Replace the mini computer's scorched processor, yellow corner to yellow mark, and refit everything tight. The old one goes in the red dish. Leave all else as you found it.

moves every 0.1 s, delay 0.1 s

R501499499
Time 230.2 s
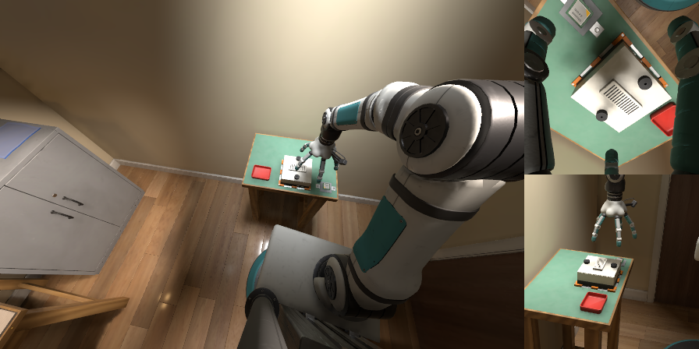C560 R560665356500600500405500531158t500410647i585472647m553573647r447573647l415472647e555538277

R500498500500501500500t500504500i496501500m498497500r502497500l504501500
R499496501500504500500t500507500i493502500m496494500r504494500l507502500
R499496503500508500500t500510500i491503500m494492500r506492500l509503500
R498497505500513500500t500510500i490503500m494492500r506492500l510503500
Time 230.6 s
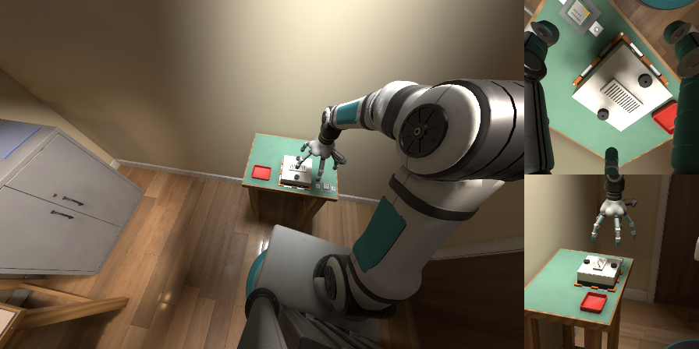C560 R559665356500600500406500535153t500416647i580474647m550568647r450568647l420474647e555538277

R498499505500519500500t500509500i490503500m494491500r506491500l510503500
R498500504500524500500t500506500i490504500m494491500r506491500l510504500
R498500504501526500500t500505500i490504500m494491500r506491500l510504500
R498500505501528500500t500505500i490504500m493491500r507491500l510504500
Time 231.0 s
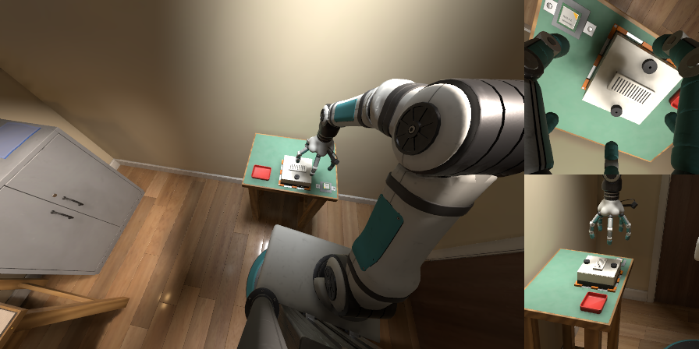C560 R558664359500600499421501561129t500426647i568478647m542558647r458558647l432478647e555538279

R498501505500528500500t500507500i490503500m493491500r507491500l510503500
R498501504500528500500t500507500i489503500m493491500r507491500l511503500
R498501504500529500500t500508500i489503500m493491500r507491500l511503500
R498501504501529501500t500508500i489503500m493491500r507491500l511503500
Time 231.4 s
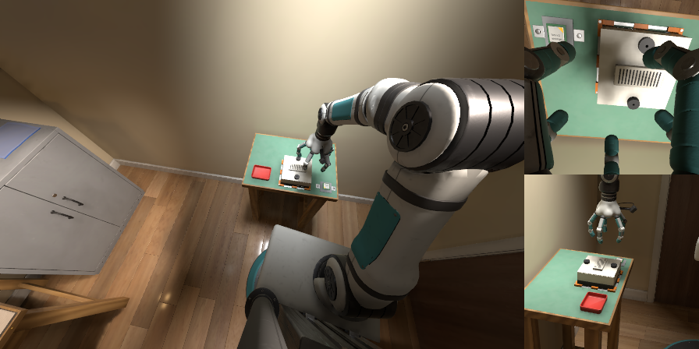C560 R557665361501600500452500588106t500434647i556482647m534547647r466547647l444482647e555539281

R498501504501529501500t500509500i489504500m493491500r507491500l511504500
R498501504500529500500t500509500i489504500m493490500r507490500l511504500
R498501504500528500500t500509500i489504500m493490500r507490500l511504500
R498501504500528500500t500510500i489504500m493490500r507490500l511504500
